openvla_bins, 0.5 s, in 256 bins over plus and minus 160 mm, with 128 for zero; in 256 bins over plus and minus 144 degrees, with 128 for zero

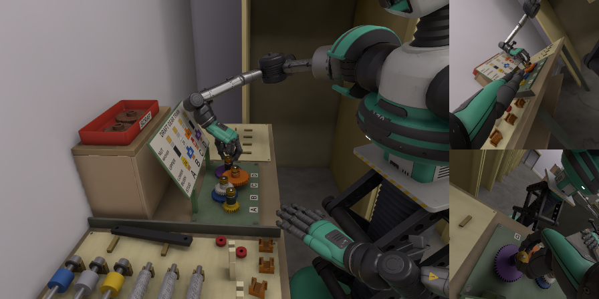R 12 25 957, 4 88 47, 96 9 -25, 18, tips 16 30 124, 24 63 125, 6 65 125, -10 40 61, -21 40 55. L 194 225 623, -20 60 78, 48 75 -45, 30, tips 55 -104 74, 27 -144 97, 4 -153 102, -17 -145 98, -40 -122 85. Base. Camera 547, -3 -88 -47

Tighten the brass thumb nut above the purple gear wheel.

129 129 127 130 177 154 12 127 119 131 129 133 129 129 133 129 128 128 126 128 129 126 128 128 128 128 128 128 80 128 128 128 128 128 128 128 128 128 128 128 128 128 128 128 128 128 128
